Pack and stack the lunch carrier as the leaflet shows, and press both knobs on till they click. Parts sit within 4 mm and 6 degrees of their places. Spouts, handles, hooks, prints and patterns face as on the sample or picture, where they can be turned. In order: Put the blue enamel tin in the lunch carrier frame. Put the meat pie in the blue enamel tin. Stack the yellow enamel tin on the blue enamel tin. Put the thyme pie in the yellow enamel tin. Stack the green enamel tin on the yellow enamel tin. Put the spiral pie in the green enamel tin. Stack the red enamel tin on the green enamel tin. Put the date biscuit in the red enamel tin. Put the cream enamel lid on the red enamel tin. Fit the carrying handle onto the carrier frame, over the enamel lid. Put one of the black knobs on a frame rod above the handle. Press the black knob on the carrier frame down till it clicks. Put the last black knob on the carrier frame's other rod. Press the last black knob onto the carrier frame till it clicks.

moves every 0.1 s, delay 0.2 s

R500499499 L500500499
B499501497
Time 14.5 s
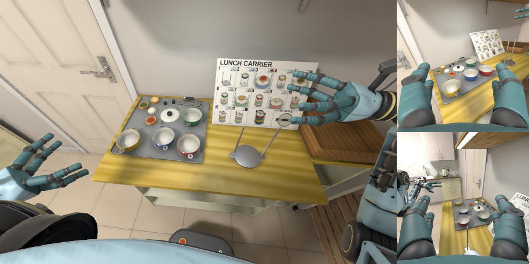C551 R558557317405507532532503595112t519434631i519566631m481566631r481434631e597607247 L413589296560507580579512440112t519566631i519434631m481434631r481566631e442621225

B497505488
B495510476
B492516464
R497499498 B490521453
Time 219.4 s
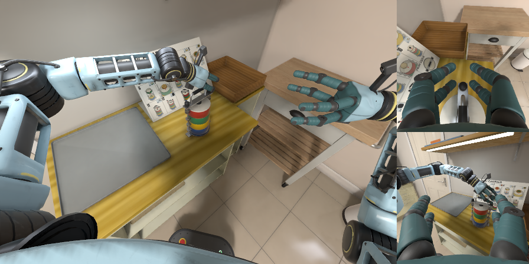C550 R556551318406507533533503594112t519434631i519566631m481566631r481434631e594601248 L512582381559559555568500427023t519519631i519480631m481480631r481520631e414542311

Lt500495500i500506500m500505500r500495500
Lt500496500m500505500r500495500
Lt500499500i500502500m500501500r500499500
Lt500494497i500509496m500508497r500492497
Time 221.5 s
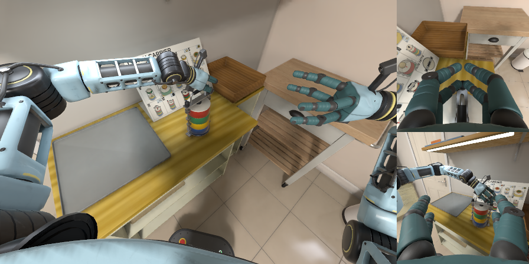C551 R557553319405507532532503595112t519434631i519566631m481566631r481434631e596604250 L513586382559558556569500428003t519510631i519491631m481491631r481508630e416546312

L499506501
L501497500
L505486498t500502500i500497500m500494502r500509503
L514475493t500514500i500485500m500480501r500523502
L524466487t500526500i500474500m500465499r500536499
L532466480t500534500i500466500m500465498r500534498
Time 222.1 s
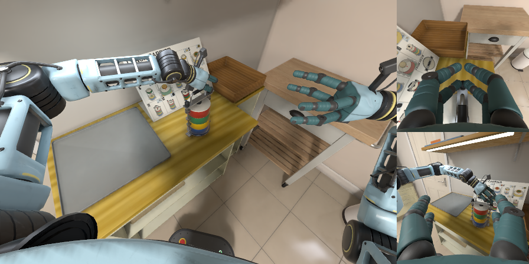C550 R556551319406507533533503594112t519434631i519566631m481566631r481434631e595601249 L512583382559559555568500427004t519510631i519490631m481490631r481510631e415543312

L536472477t500530500i500469500m500473499r500526498
L533481481i500479499m500485499r500514499e524487506
L526489486
L517494491
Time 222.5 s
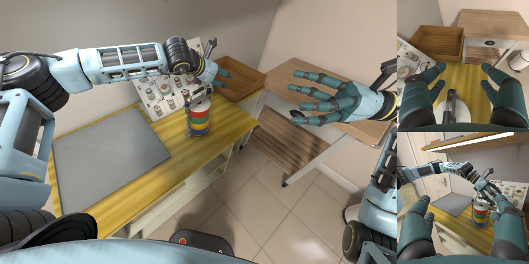C550 R556551318406507533533503594112t519434631i519566631m481566631r481434631e594601248 L521573376559559555568500427071t519545632i519458632m481454632r481547632e419539312

hold
hold
hold
hold
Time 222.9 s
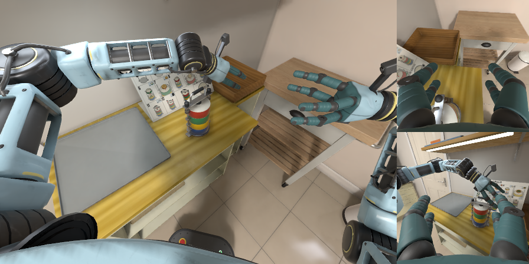C552 R557553319406507532532503595112t519434631i519566631m481566631r481434631e595603248 L528573373559559556569500428090t519553631i519447631m481447631r481553631e424538313

hold
hold
hold
hold
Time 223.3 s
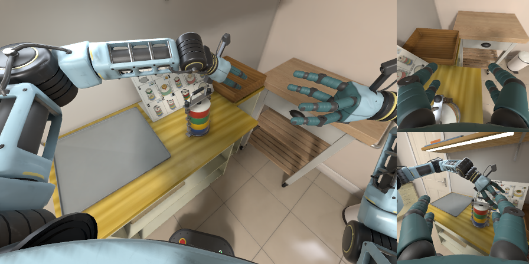C551 R557553319406507532532503595112t519434631i519566631m481566631r481434631e595603248 L528572373559559556569500427090t519553631i519447631m481447631r481553631e425538313

hold
hold
hold
hold
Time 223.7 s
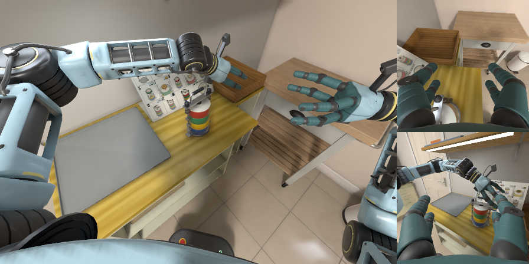C551 R557553318406507532532503595112t519434631i519566631m481566631r481434631e595603248 L528572373559559556569500427090t519553631i519447631m481447631r481553631e425538313

done
